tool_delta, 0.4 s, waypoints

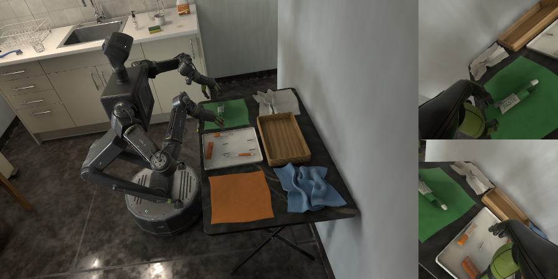R -132 921 1117, 0 100 -1, 98 0 20, 96, tips 15 -12 123, 21 106 124, 4 106 125, -13 107 122, -28 104 102. L -122 935 1417, 8 100 1, -100 8 0, 28, tips 15 -25 125, 24 -69 126, 7 -68 125, -10 -41 66, -22 -39 60. Base. Camera 1029, -10 66 74, 99 15 0

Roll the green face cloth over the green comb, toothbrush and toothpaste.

R499500500t500500500i500500500m500500500r500500500l500500500 L525502499500500500499t500500500i500499500r500500500l501500500 B502522500
